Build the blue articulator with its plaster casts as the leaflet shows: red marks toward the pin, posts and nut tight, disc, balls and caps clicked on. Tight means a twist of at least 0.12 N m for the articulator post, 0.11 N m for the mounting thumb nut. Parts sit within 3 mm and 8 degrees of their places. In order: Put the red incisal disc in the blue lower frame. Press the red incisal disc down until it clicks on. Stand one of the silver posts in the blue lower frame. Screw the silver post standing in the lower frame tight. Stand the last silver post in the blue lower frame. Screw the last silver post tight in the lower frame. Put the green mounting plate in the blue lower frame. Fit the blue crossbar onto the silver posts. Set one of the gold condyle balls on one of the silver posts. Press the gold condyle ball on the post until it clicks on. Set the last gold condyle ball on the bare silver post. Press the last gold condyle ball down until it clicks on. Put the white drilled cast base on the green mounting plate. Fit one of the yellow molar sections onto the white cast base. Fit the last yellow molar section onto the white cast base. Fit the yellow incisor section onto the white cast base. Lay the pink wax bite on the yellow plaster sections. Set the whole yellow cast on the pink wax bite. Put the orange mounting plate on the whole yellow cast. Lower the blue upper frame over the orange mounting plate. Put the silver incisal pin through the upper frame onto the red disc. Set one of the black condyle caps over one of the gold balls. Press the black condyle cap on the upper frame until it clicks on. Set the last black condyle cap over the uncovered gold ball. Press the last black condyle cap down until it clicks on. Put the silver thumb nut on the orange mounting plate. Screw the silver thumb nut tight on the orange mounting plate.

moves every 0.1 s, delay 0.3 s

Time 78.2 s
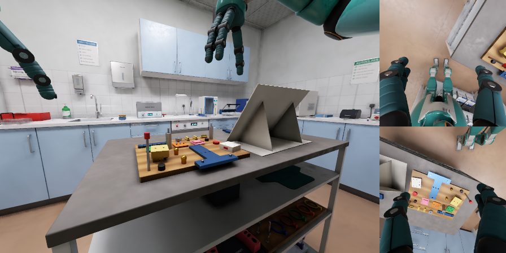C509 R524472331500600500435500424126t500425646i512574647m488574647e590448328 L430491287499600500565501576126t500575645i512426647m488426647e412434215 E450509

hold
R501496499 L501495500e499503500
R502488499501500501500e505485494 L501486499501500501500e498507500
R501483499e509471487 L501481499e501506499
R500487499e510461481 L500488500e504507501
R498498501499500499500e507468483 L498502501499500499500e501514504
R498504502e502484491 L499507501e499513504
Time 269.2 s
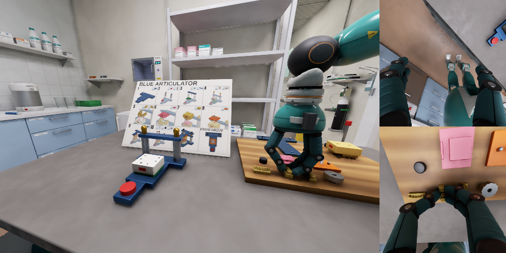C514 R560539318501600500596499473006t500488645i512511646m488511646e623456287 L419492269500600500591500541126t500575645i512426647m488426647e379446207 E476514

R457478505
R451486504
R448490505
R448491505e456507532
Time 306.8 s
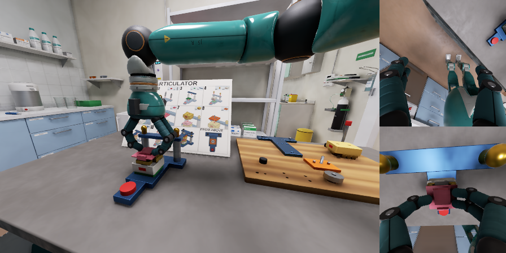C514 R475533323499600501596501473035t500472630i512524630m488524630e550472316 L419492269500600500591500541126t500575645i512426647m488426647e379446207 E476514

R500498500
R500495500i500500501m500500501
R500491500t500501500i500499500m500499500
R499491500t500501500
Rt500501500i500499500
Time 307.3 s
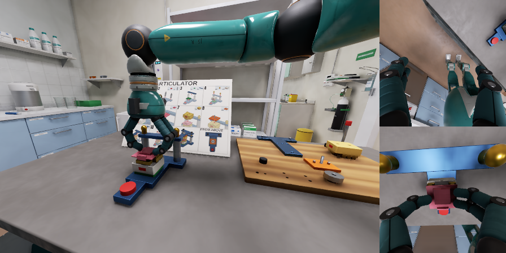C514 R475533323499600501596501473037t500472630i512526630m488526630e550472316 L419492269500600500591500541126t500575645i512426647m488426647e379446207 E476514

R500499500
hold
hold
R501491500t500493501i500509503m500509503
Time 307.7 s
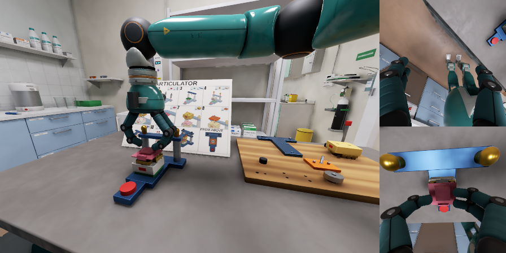C514 R475530323499600501596501473035t500473630i512525631m488525630e550470316 L419492269500600500591500541126t500575645i512426647m488426647e379446207 E476514

R503481501t500489508i500517514m500517514
R512469502t500482515i500518515m500518515
R521464503
R526470504500505500500t500492507i500505504m500505504
R530483504500510499500
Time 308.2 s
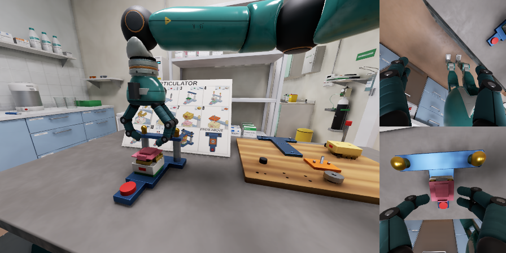C514 R476524323499600501596501473056t500465635i512538640m488538640e551468316 L419492269500600500591500541126t500575645i512426647m488426647e379446207 E476514

R532492504500514499500
R534498504499517500500t500499499
R540502506499518500500
R547504507499518499500e544495493
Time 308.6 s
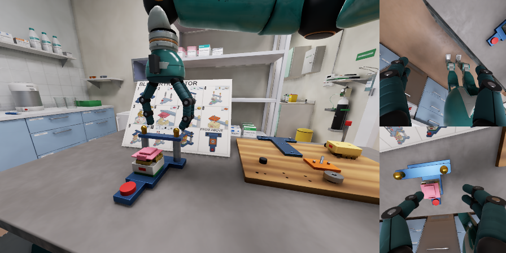C514 R488513325499600502593501463076t500453646i512546647m488546647e561461316 L419492269500600500591500541126t500575645i512426647m488426647e379446207 E476514

R550504507499517499500
R551505506499517500500
R551504507500517500500
R550506507500517499500
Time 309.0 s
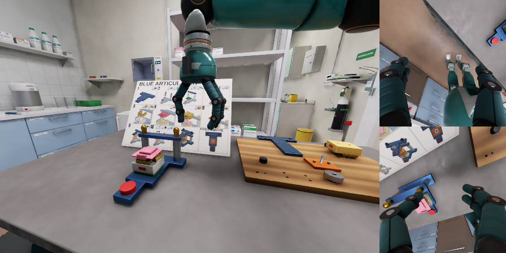C514 R507514328500600501579501439077t500453645i512546647m488546647e578459314 L419492269500600500591500541126t500575645i512426647m488426647e379446207 E476514

R550505507499517499500
R550505507499517500500
R550505507500517500500
R551505507500517500500
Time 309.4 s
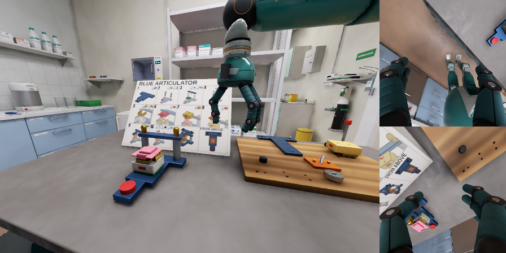C514 R530516331500600501561501420077t500452645i512546647m488546647e598458307 L419491269500600500591500541126t500575645i512426647m488426647e379446207 E476514

R551505507499517500500
R550505507499517499500
R550505508500517499500
R551505508501517500500
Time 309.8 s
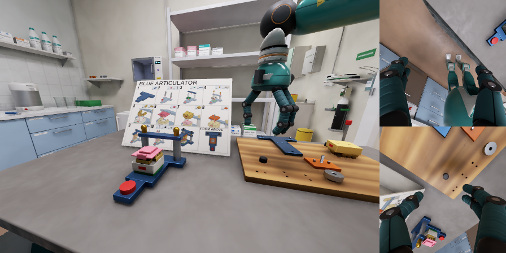C514 R553518334500600500537500407077t500452645i512546647m488546647e614455295 L419491269500600500591500541126t500575645i512426647m488426647e379446207 E476514

R551505507500517500500
R551505507500518499500
R550506507500517499500
R550505507500517500500
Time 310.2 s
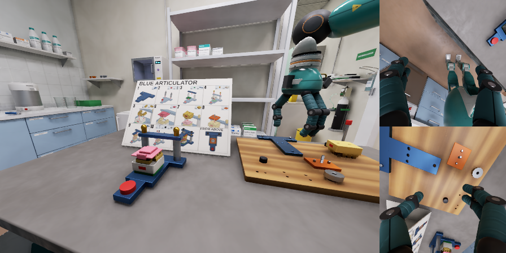C514 R576520338500600500512500401077t500452645i512546647m488546647e624451283 L419491269500600500591500541126t500575645i512426647m488426647e379446207 E476514

R551505508501517500500
R551505508501517499500
R550505507500517499500
R547506506500516500500
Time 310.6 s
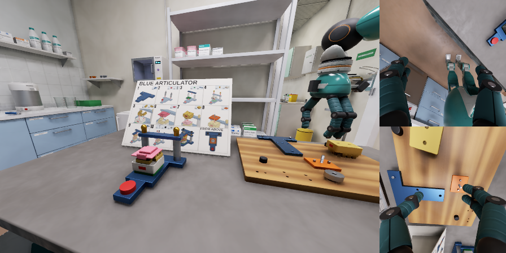C514 R598522341500600500485500401077t500452645i512546647m488546647e629448275 L419491269500600500591500541126t500575645i512426647m488426647e379446207 E476514

R533508505500512500500
R519511503500507499500
R508511501
R503509500
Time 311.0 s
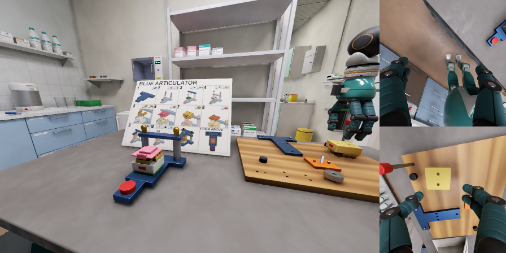C514 R619525344500600500461500408077t500452645i512546647m488546647e630447272 L419491269500600500591500541126t500575645i512426647m488426647e379446207 E476514

R500506500
R500503500
hold
hold
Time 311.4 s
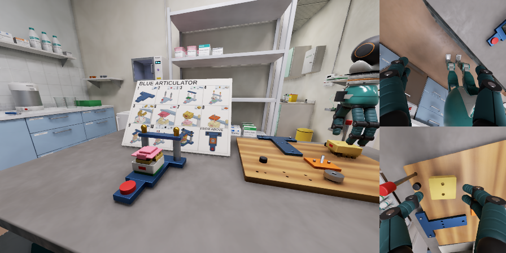C514 R623529344501600500458500409077t500452645i512546647m488546647e630448273 L419491269500600500591500541126t500575645i512426647m488426647e379446207 E476514

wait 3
R500510499t500502500i500499500m500499500
R500519499t500507500i500495500m500495500
R500518499t500502501i500499500m500498500
R501512500t500508500i500493500m500493500
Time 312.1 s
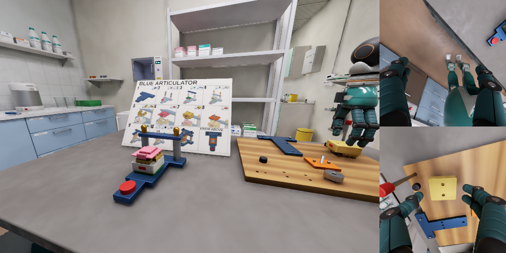C514 R623530344501600500458500409077t500452645i512546647m488546647e630448273 L419491269500600500591500541126t500575645i512426647m488426647e379446207 E476514

R501508500t500498500i500500499m500501500
R500504500i500501500m500501500
R500502500
hold
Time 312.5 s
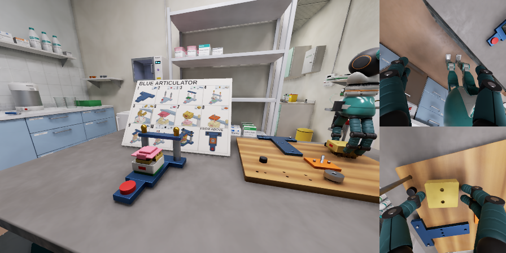C514 R623537344501600500458500409068t500457646i512543647m488543647e629450275 L419491269500600500591500541126t500575645i512426647m488426647e379446207 E476514

hold
hold
Rt500506493i500492489m500492489
Rt500510488i500488484m500489484
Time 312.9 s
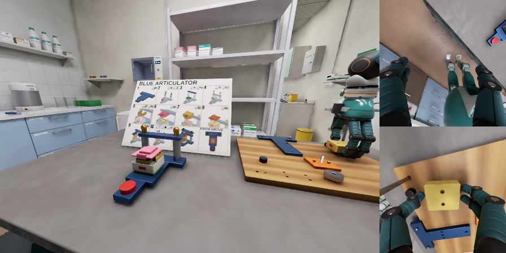C514 R623538344501600500458500409071t500455645i512544647m488543647e629450275 L419491269500600500591500541126t500575645i512426647m488426647e379446207 E476514

Rt500511485i500490486m500490486
Rt500509492i500497497m500502501
Rt500507502i500501505m500501505
Rt500503508i500498505m500497504
Rt500503506i500493502m500492500
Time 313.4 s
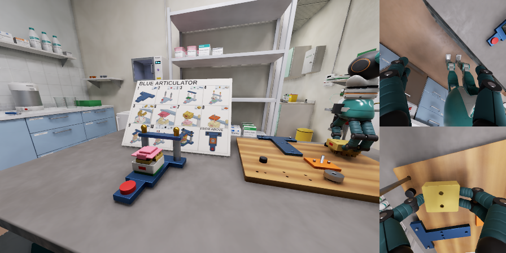C514 R623538344501600500458500409056t500461633i512534633m488535633e629450275 L419491269500600500591500541126t500575645i512426647m488426647e379446207 E476514

Ri500492500m500492499
Rt500508496i500493496m500492496
Rm500494496
Rt500509495
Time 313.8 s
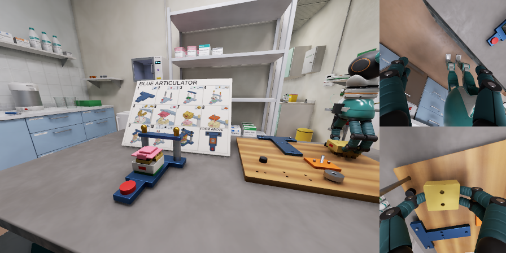C514 R623538344501600500458500409056t500462641i512535638m488535638e629450275 L419491269500600500591500541126t500575645i512426647m488426647e379446207 E476514

hold
hold
R500496500
R499492500
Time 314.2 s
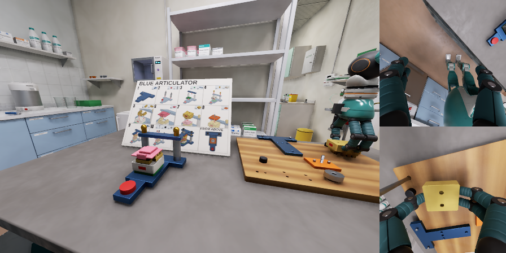C514 R623538344501600500458500409055t500462638i512534636m488534635e629450275 L419491269500600500591500541126t500575645i512426647m488426647e379446207 E476514

R495485499
R490480498500499500500
R480481497500494500500
R469487496500488500500
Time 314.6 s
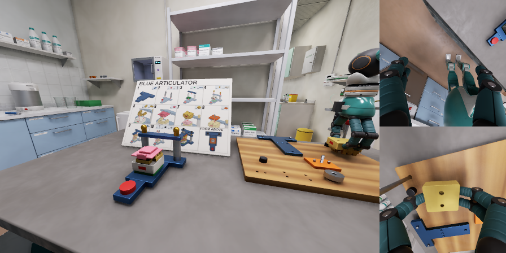C514 R622536344501600500458500409055t500462637i512534636m488534635e629450275 L419491269500600500591500541126t500575645i512426647m488426647e379446207 E476514

R458490494500484501500
R452491493500483501500
R450491493500483500500
R449491493499483500500
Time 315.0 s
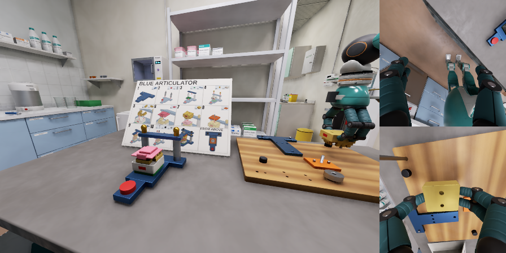C514 R612529342501600500470501405055t500462637i512534636m488534635e630448273 L419491269500600500591500541126t500575645i512426647m488426647e379446207 E476514

R450491493499483500500
R450492492500483501500e491504516
R450492492500483501500
R450491493500483500500
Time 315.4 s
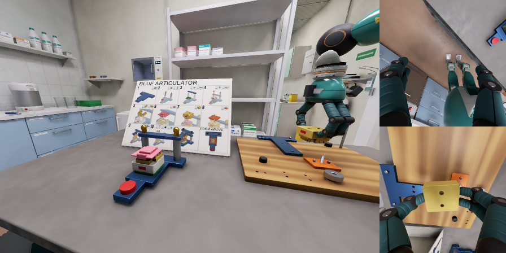C514 R589525339501600500496500400055t500462637i512534636m488534635e628449276 L419491269500600500591500541126t500575645i512426647m488426647e379446207 E476514

R450493493499484500500
R450491493499483501500
R450491493500483501500
R450492493500483500500
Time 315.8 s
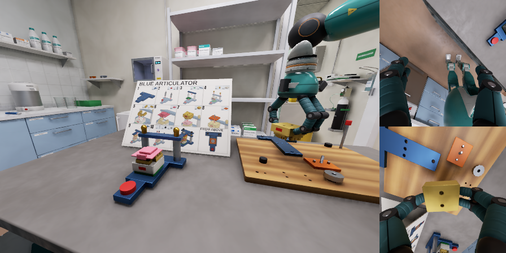C514 R567522336501600500522500402055t500462637i512534636m488534635e623452285 L419491269500600500591500541126t500575645i512426647m488426647e379446207 E476514

R450492493500483500500e469505527
R450491493500483500500e466503526
R450491493500484500500e463504525
R450492493500484500500e461505523
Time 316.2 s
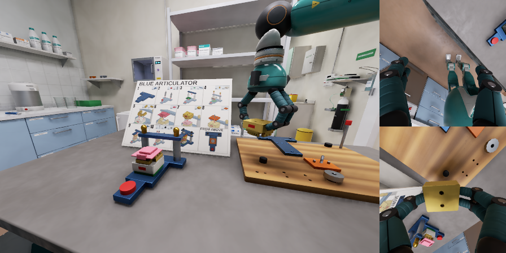C514 R544518333500600500546500411055t500462637i512534636m488534635e613456297 L419491269499600500591500541126t500575645i512426647m488426647e379446207 E476514

R450490494500483501500e459502520
R450491493500483501500
R450493492500483500500
R450491493501483500500
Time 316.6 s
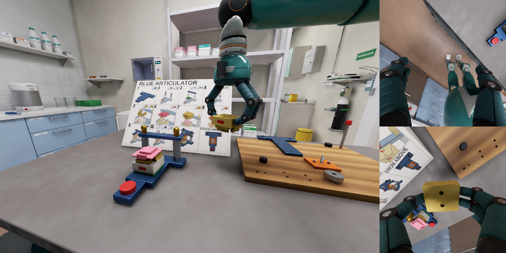C514 R522514330501600500567500426055t500462637i512534636m488534635e596458308 L419491269499600500591500541126t500575645i512426647m488426647e379446207 E476514

R450492493501483501500
R452492493500483501500
R459495494500483500500
R466500495501484500500
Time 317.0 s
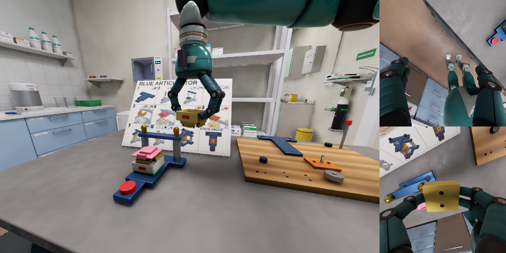C514 R500510326501600500584500446055t500462637i512534636m488534635e576458315 L419491269499600500591500541126t500575645i512426647m488426647e379446207 E476514

R469511496501488501500
R471521496500493501500
R480527498500497500500
R490526499
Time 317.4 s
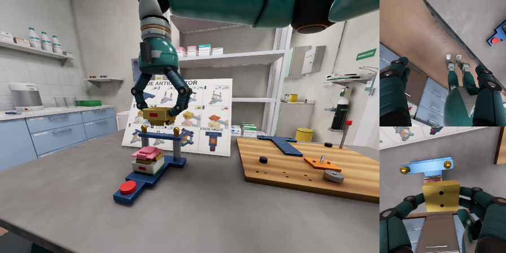C514 R482509324500600501595500469055t500462637i512534636m488534635e558459316 L419491269499600500591500541126t500575645i512426647m488426647e379446207 E476514

R497519499
R500511499
R500505500
R500502500
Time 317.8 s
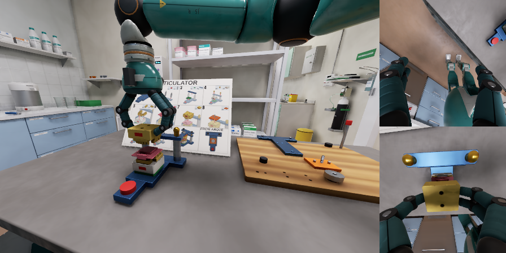C514 R475521323501600501596499473055t500462637i512534636m488534635e549464316 L419491269500600500591500541126t500575645i512426647m488426647e379446207 E476514

R500501500
hold
hold
hold
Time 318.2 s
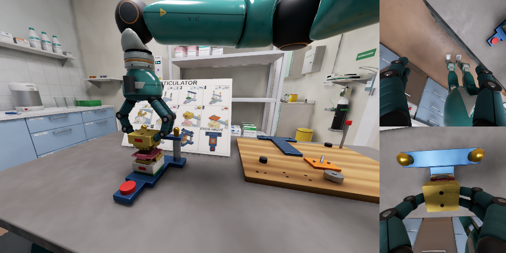C514 R474523323500600501596500473055t500462637i512534636m488534635e549466316 L419491269500600500591500541126t500575645i512426647m488426647e379446207 E476514

hold
R500500500
R501502500499500499500
R501504500
R500504500
R500504500
R500504500
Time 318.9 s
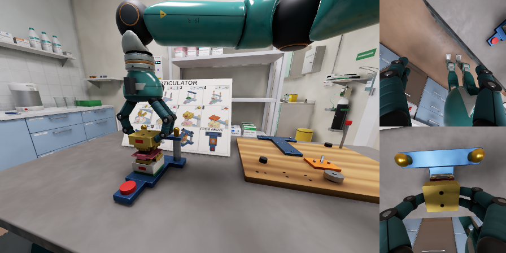C514 R475524323501600500596499473055t500462637i512534636m488534635e549467316 L419491269500600500591500541126t500575645i512426647m488426647e379446207 E476514

R500504500
R500503500i500496499m500495499
R500502500
hold
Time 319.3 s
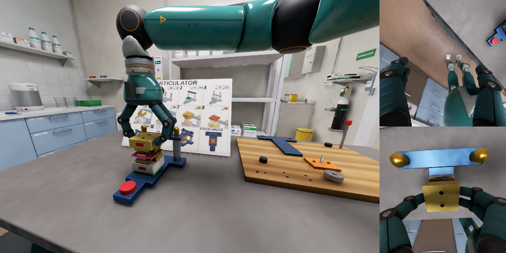C514 R475526323501600500596499473055t500462637i512534636m488534635e549468316 L419491269500600500591500541126t500575645i512426647m488426647e379446207 E476514

hold
Rt500504499i500497500m500497500
Rt500499500i500500501m500499500
Rt500499501i500502502m500501502
R500500500t500497504i500503504m500503504
Rt500498506i500504506m500503506
Rt500495507i500505508m500506509
Rt500497505i500505507m500506508
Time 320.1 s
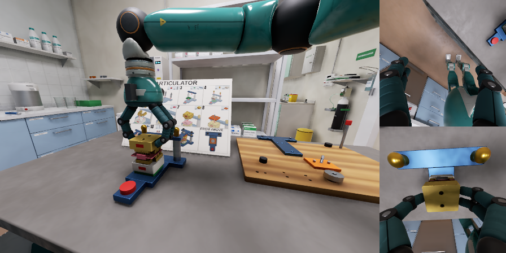C514 R475526323501600500596499473059t500460638i512536637m488536637e549468316 L419491269500600500591500541126t500575645i512426647m488426647e379446207 E476514

Rt500498502m500504504
hold
Ri500501500
hold
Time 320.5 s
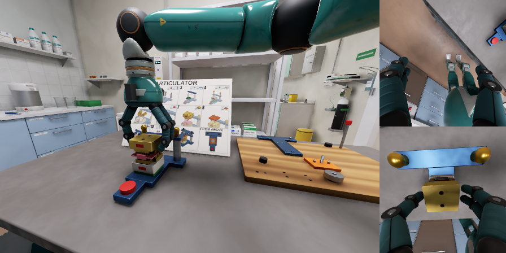C514 R475526323501600500596499473071t500455646i512543646m488544646e549468316 L419491269500600500591500541126t500575645i512426647m488426647e379446207 E476514

Rt500499500
R500499500
R500498500
R500493500
R500487500
R500485500
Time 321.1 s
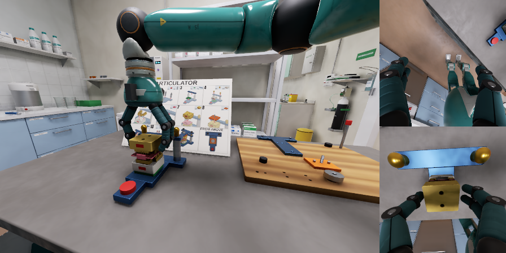C514 R475526323501600500596499473073t500455646i512545646m488544646e549468316 L419491269500600500591500541126t500575645i512426647m488426647e379446207 E476514

R500486500
R500489500
hold
hold
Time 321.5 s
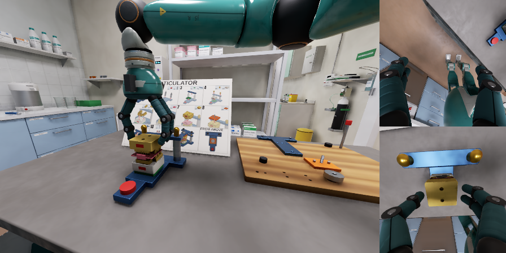C514 R475522323501600500596499473073t500454646i512545646m488544646e549466316 L419491269500600500591500541126t500575645i512426647m488426647e379446207 E476514

hold
R503492500t500505494i500494493m500495493
R507484500500499499500
R517485501500495500500t500505493i500495493m500496493
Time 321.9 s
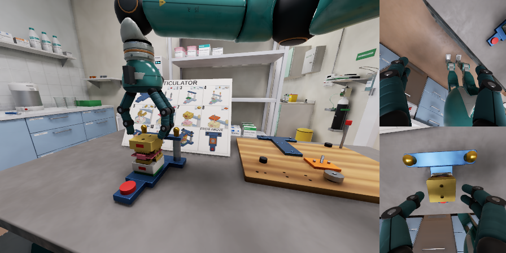C514 R475519323501600500596499473073t500454646i512545646m488544646e549464316 L419491269500600500591500541126t500575645i512426647m488426647e379446207 E476514

R527491501500489500500t500504497i500500501m500501500
R536499501500485500500t500504500i500498501m500498501e536496501
R542505501500483500500t500501498i500499498m500498498
R546508501499482500500t500500502i500498499m500497499
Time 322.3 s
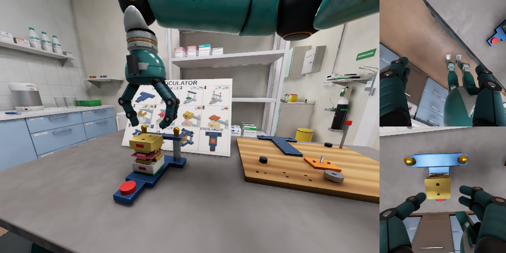C514 R479514323501600500597499476061t500460640i512538640m488538640e552462316 L419491269500600500591500541126t500575645i512426647m488426647e379446207 E476514

R548508501499481500500t500503500i500496498m500496498
R549508502500481501500t500500498i500500498m500500498
R549508502500481501500t500501499i500500499m500500499
R548508501499481500500t500498498i500502499m500502499
